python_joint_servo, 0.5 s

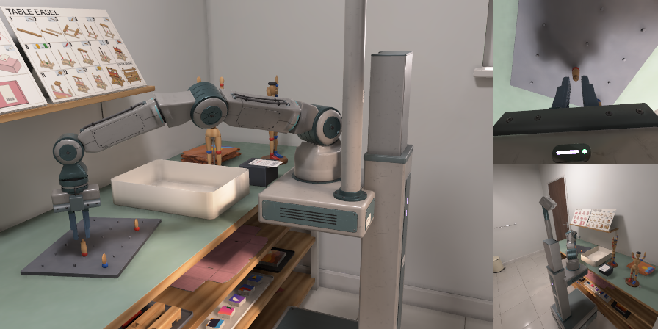R joints -58 70 -26 43 26 71 85, 521 536 73, 0 0 -100, -71 -71 0, 18. Torso joints 481. Base. Camera -362 1367 564, 42 -86 -27, -90 -43 -3
arm.servo_j([-1.014, 1.225, -0.454, 0.744, 0.451, 1.246, 1.480])
arm.gripper.move(0.018)
torso.move(0.481)
base.move(0.000, 0.000, 0.000)

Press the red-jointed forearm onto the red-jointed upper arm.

arm.servo_j([-1.012, 1.237, -0.450, 0.748, 0.452, 1.229, 1.477])
